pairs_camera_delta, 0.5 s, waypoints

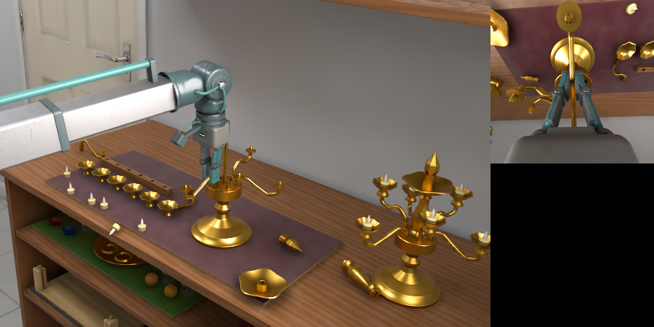R -78 27 1250, -2 89 46, -77 -31 56, 8. Base. Camera 721, 7 -91 -41

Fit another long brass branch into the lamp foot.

position x=-1 y=+12 z=+5 rotation rx=+0.1 ry=+0.0 rz=-0.1 grip=+20 | base forward=+0 left=+0 turn_left=+0.0
